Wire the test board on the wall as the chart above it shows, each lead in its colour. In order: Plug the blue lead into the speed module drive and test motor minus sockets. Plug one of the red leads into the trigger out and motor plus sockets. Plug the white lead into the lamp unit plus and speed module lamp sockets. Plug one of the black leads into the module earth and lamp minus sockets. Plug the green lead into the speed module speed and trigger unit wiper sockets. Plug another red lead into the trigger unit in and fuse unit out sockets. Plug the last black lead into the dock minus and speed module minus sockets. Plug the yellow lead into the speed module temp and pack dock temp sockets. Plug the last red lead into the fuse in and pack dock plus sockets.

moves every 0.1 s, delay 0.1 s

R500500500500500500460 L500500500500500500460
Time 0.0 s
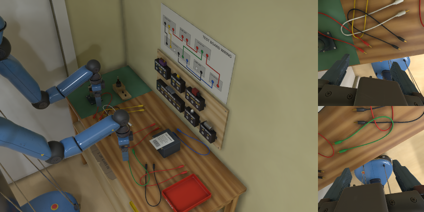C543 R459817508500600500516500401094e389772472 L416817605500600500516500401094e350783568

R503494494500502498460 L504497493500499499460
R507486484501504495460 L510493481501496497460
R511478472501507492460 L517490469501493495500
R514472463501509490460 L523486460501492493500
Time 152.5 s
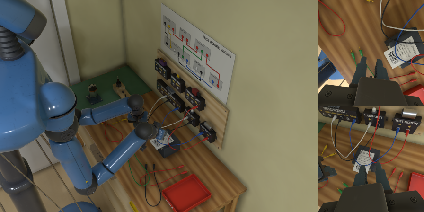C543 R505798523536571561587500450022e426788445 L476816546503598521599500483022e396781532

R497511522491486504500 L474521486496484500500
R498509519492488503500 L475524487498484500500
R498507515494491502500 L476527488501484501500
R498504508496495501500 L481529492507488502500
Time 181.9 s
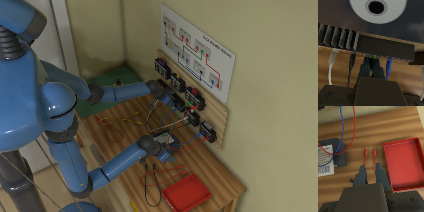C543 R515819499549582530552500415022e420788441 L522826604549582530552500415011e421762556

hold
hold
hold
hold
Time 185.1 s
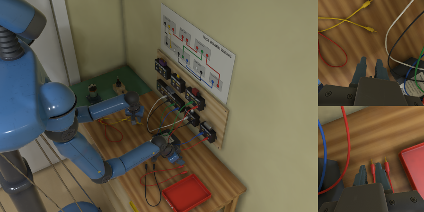C543 R531847516552583519536500407022e438784456 L471828573505596527599500484023e391783538

L496503494487486501500
L495503494488486500500
L496503493488487499500
L496503494487487499500
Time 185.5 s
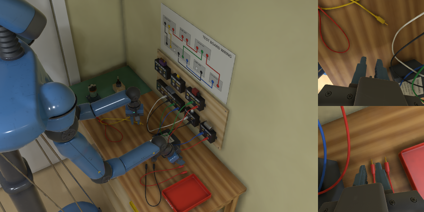C543 R531847516552583519536500407022e438784456 L469830570500600509600500505023e393782541

L497502494487486498500
L497503494488486498500
L497503494488487497500
L498502494488487496500
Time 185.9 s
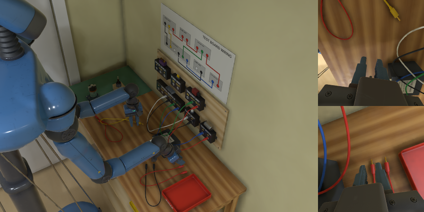C543 R531847516552583519536500407022e438784456 L468831568503599490597500526023e393782544

L498502494489486496500
L498502495491488496500
L499502496493491496500
L500500498496495498500
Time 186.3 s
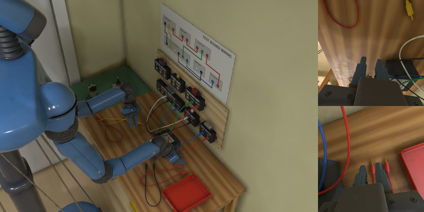C543 R531847516552583519536500407022e438784456 L467832565512596476590500544023e389783545

hold
L500500500
hold
hold
R499506499500501499500
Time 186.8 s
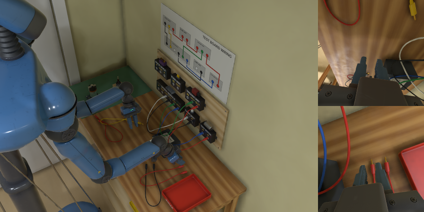C543 R531847516552583519536500407022e438784456 L467832565513596474589500546023e388783545

R499515499501501499500
R499519499501501499500
R500518499501501498500
R500515500
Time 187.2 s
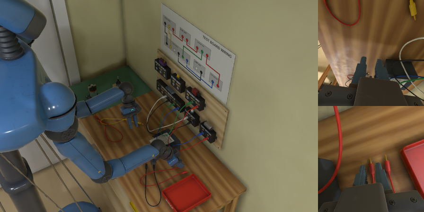C543 R530853515553582519534500406022e438784456 L467832565513596474589500546023e388783545

R500511500
R500506500
hold
R500500500500501500500
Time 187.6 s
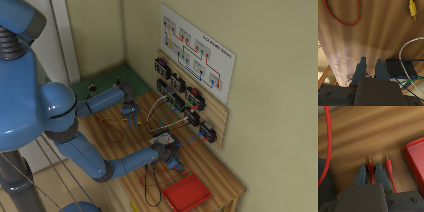C543 R530857515554582520534500406022e439784456 L467832565513596474589500546023e388783545

hold
hold
R500500500500500500478
hold
hold
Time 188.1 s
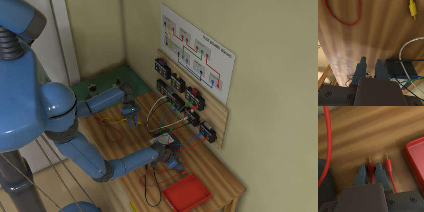C543 R530857515554582519533500406022e439784457 L467832565513596474589500546023e388783545

hold
hold
hold
R500499500
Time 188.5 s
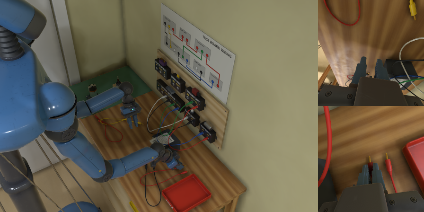C543 R530857515554582519533500406010e439784457 L467832565513596474589500546023e388783545

R500489500
R500476500
R500464500
R500456500
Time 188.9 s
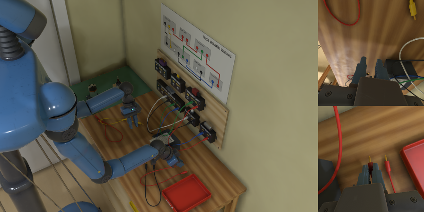C543 R530850515554582519533500406010e438785456 L467832565513596474589500546023e388783545

R500452500
R500452500
R500453500
R501452500
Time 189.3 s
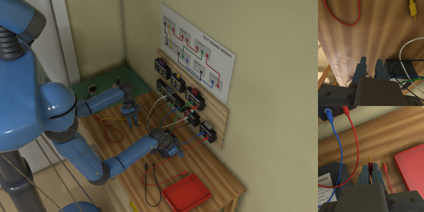C543 R530829515554582519533500406010e436785454 L467832565513596474589500546023e388783545

R501451499500501499500
R501450498501503497500
R502449497502506495500
R503447496502508493500
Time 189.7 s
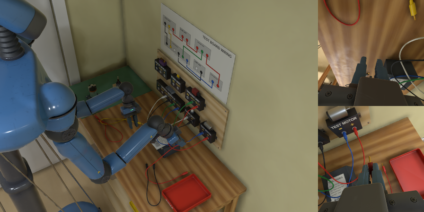C543 R530810515556580519531500405010e438785455 L467832565513596474589500546023e388783545

R503446494502509491500
R504446493502510490500
R504446493502511489500
R504445492502512488500
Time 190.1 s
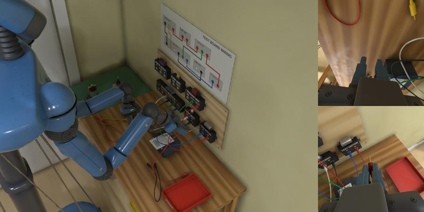C543 R532784512570571512516500401010e440784459 L467832565513596474589500546023e388783545

R503445492501512488500
R503445491500512489500
R503445491500512489500
R503445492500511488500
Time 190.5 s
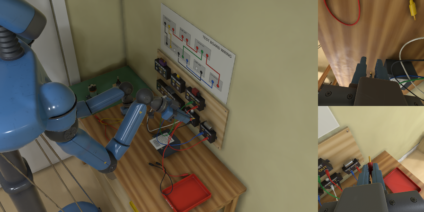C543 R533759508582557499498500400010e443781466 L467832565513596474589500546023e388783545

R503444492499511488500
R502444491498512489500
R502445490498512489500
R502445491498511488500
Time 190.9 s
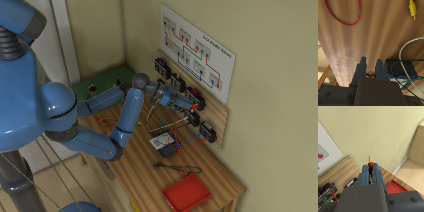C543 R534735504589542483481500402010e449774476 L467832565513596474589500546023e388783545

R501445491497511488500
R499446490496512489500
R493455489496511490500
R487468487496510490500 L500499499499500499500
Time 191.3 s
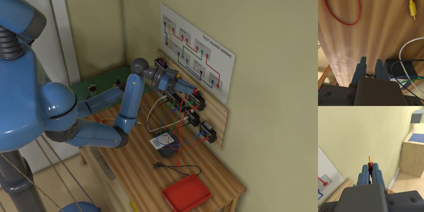C543 R534711500590526465464500407010e455766487 L467832565513596474589500546023e388783545

R482489487498507493500 L500499496498499499500
R479508489499503497500 L501500491497498498500
R479518490499501499500 L505500479493496495500
R481521492 L508500467488494493500
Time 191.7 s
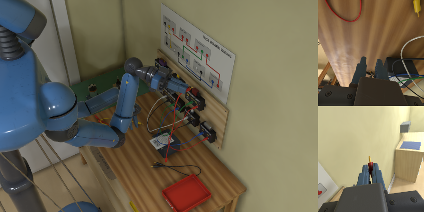C543 R526709495589517458457500410010e452767488 L468832562517594470588500548023e387784544

R482521493 L510500461486493491500
R481521493 L510500461486493491500
R481522493 L510499461486493490500
R482521493 L511498461486493489500
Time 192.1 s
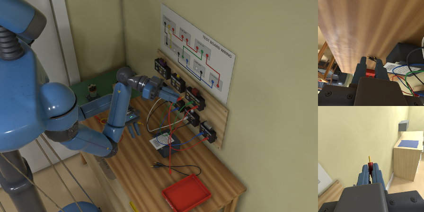C543 R518719492589517457457500410010e443774481 L472833546531583455582500557023e381786540

R485520494 L510498462486492489500
R488520495 L510499462486492489500
R492518497 L510499462487492488500
R497515499 L511498463488493488500
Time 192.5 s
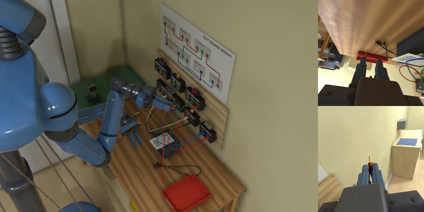C543 R512726490589517457457500410010e436780473 L475832531547568444576500565023e373788536

R499512500 L509498469489494489500
R500509500 L507499476492495491500
L503500487495497495500
R500501500 L501500496
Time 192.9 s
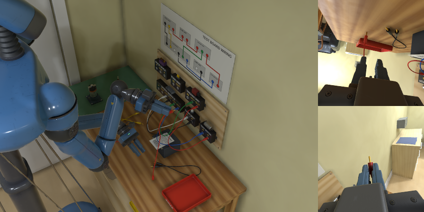C543 R511732490589517457457500410010e434782469 L479832517562551440570500572023e366788533

hold
hold
L500499500
hold
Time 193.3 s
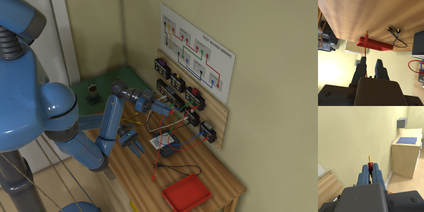C543 R511732490589517457457500410010e433782468 L479832516563549440569501572023e366788532

L500501499501501500515
L503508496502503501500
L506515492503507503500
L509522489506511505500
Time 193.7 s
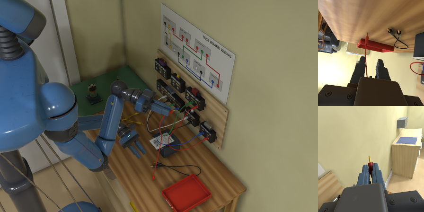C543 R511732490589517457457500410010e434782468 L480834514560551438571500570034e367788533

L512528487507513507500
L514529483507512506500
L515526480507510505500
L515519477505507503500
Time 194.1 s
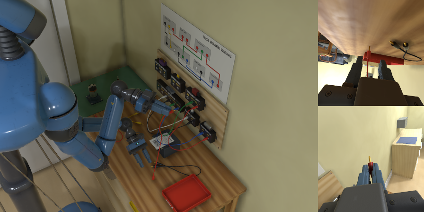C543 R511732490589517457457500410010e433782468 L485844509546560435582500558038e382786535

L515511477
L512507480
L510504483
L507503488
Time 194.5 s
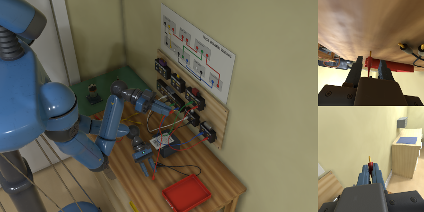C543 R511732490589517457457500410010e434782468 L491851499540564435585500552038e394782533

L505502492
L502501496
L501500498
hold
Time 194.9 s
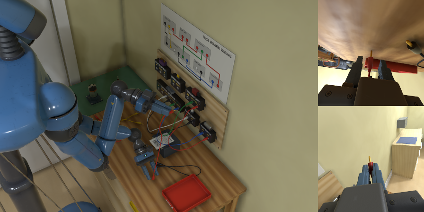C543 R511732490589517457457500410010e434782468 L493852495540564435585500552038e397781532

hold
L500499501500500500463
hold
L500500500
hold
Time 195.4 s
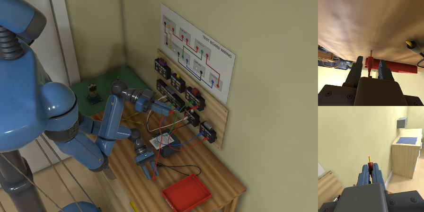C543 R511732490589517457457500410010e434782468 L494852495540564435585500552037e397781532

hold
hold
L499498500
L500487500
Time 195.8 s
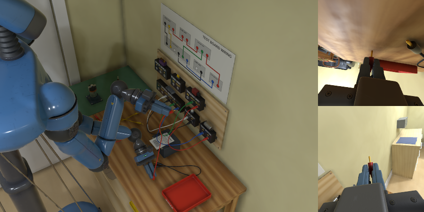C543 R511732490589517457457500410010e434782468 L494852495540564435585500552010e397781532

L500475500
L499463500500501501500
L499455502501502501500
L499454507504505502500
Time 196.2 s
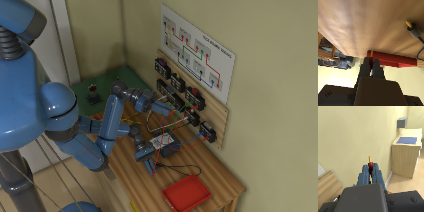C543 R511732490589517457457500410010e434782468 L493842495540564435585500552010e393783532

L499459513506508503500
L499470519508510505500
L498481523511512506500
L498488525512514505500
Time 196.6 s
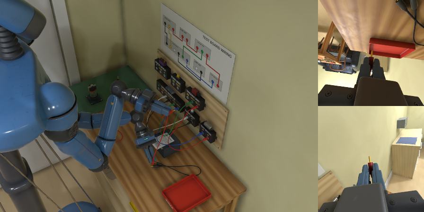C543 R511732490589517457457500410010e433782468 L493826499532570437589499545010e395782533

L498491526512514505500
L498491526513514504500
L498490525513514503500
L498491526513514503500
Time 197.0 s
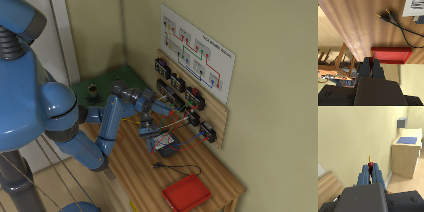C543 R511732490589517457457500410010e434782468 L492820512513584448597499523010e405777535

L498491526513514502500
L499491526513513501500
L499490527513513501500
L499490527513514500500
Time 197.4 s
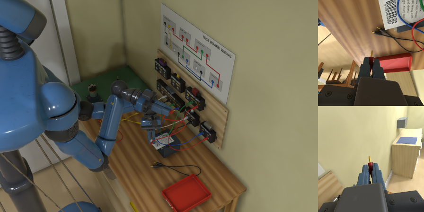C543 R511732490589517457457500410010e434782468 L492816523502593463600499503010e412773537

L500490526513514499500
L500490526514513499500
L500489527514513498500
L500490527513514497500
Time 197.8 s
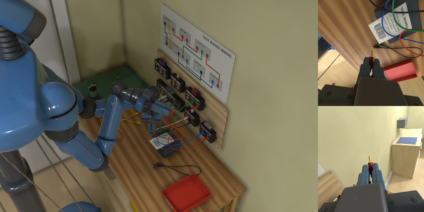C543 R511732490589517457457500410010e434782468 L492812534497598480599500484010e416770537

R500501501 L501490527512514496500
R500507509501497502500 L501489526512513496500
R501514518502493505500 L502489526512513495500
R501522528503489508500 L502489526512513495500
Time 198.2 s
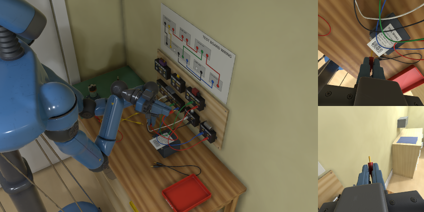C543 R511733490589517458457500410010e433782468 L492808546501600500593499464010e415771537

R501527535504486510500 L502489526512513494500
R501530538503485511500 L503489526512514493500
R501531539502485512500 L503489526511514493500
R501530539502485512500 L503488526511513492500
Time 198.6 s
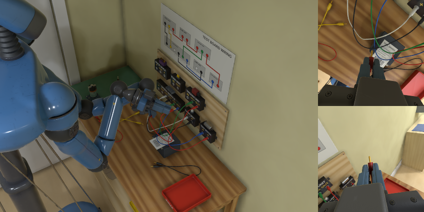C543 R512745506592532477476500403010e433782468 L494802559513597518582500443010e412773538

R500530538502485512500 L503488525510513491500
R500530538501485512500 L503488524510513491500
R500529537500485511500 L504488525509513491500
R499528536500485511500 L507488526509513490500
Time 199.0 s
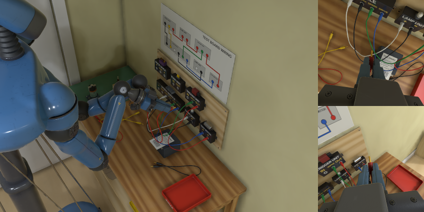C543 R513759523587549498498500400010e434782470 L495797570530591528569500428010e406776540

R499526532499486510500 L511488527508513490500
R500517522499491507500 L520490528506510492500
R500508511500496504500 L529494528503506495500
R500503503500498501500 L535497526502503497500
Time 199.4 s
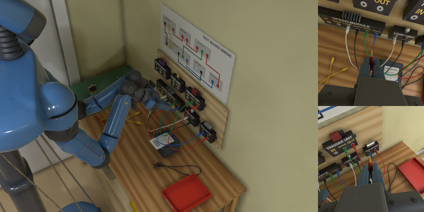C543 R513769535579560512516499401010e436780472 L499793580546583531556500417010e403777543

R500501500500499500500 L536499523
L530499519
L522498514
L511499507
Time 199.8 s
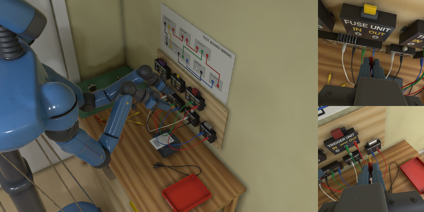C543 R513770537577562514518500402010e436780472 L516792592550581531552500415010e414769549

L503499502
hold
hold
hold
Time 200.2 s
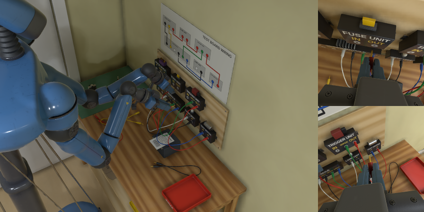C543 R513770537578562514518500402010e436780472 L519791594551580531552500415010e417767551

L500500499
L500500499
L500500499
L500500499
hold
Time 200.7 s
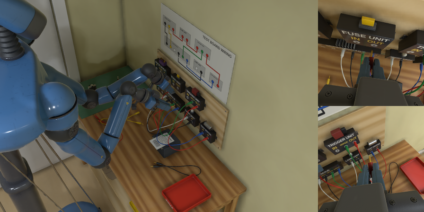C543 R513770537578561514518500402010e436780472 L519792594551581531552500415010e417767550

hold
L503499501
L506499502499500501500
L506500503
L505500504
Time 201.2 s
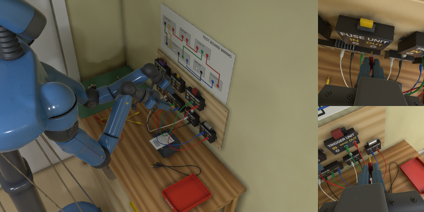C543 R513770537578561514518500402010e436780472 L520792594550581531552500415010e418766551

L505500503
L505499503
L504499503
L505500503
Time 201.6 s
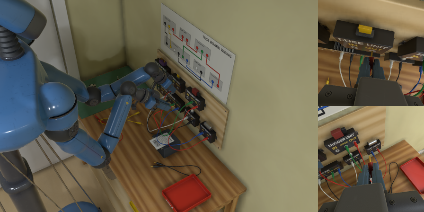C543 R513770537578561514518500402010e436780472 L522792595550581530552500415010e420764552

hold
hold
hold
L503500502
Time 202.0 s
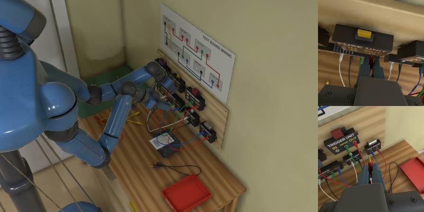C543 R513770537578561514518500402010e436780472 L524791596550581530552500415011e421763552

L506500504
L507500505
L509500506
L510500507
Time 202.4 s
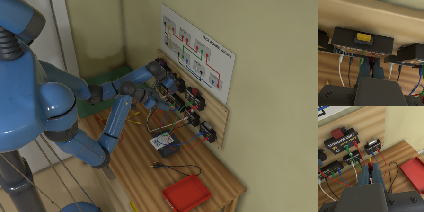C543 R512770537578561514518500402010e436780472 L525791597549582530552500415011e423761553

L510500506
hold
R504502502
hold
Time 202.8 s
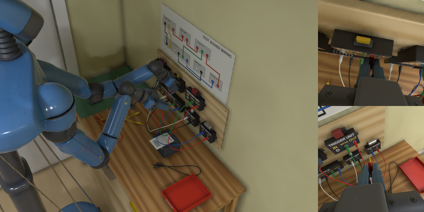C543 R511769536578561515518500402010e436780472 L525791597548583529552500415011e424759554

hold
L507500504
L504500502
L501500500
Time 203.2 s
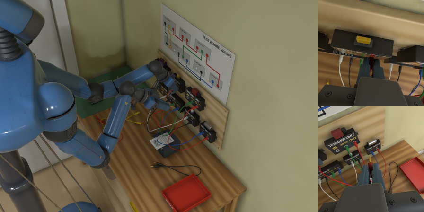C543 R512770537578561514518500402010e436780472 L525791597548582530552500415011e424759554

L499500499
L499500498
hold
hold
